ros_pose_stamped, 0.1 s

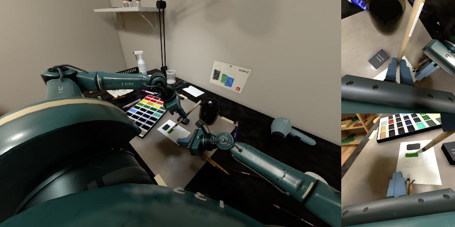R 342 258 16, -27 80 -54, 95 32 0, 0. L 422 311 101, 39 -37 -84, -68 -73 1, 10. Base. Head 46 41. Camera 88 60 475, 52 54 -66, 72 -70 0
right_pose: {position: {x: 0.3421, y: 0.2584, z: 0.0160}, orientation: {x: -0.511, y: -0.713, z: -0.280, w: 0.391}}
right_gripper: {position: 0.0000}
left_pose: {position: {x: 0.4215, y: 0.3106, z: 0.1008}, orientation: {x: 0.892, y: -0.352, z: 0.262, w: 0.107}}
left_gripper: {position: 0.0096}
base: {forward: 0.0000, left: 0.0000, turn_left: 0.000}
head: {pan: 0.800, tilt: 0.722}

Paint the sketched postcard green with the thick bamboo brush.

right_pose: {position: {x: 0.3421, y: 0.2579, z: 0.0131}, orientation: {x: -0.512, y: -0.714, z: -0.278, w: 0.389}}
left_pose: {position: {x: 0.4096, y: 0.3083, z: 0.1008}, orientation: {x: 0.892, y: -0.352, z: 0.262, w: 0.107}}
left_gripper: {position: 0.0000}
base: {forward: -0.0001, left: 0.0002, turn_left: 0.000}
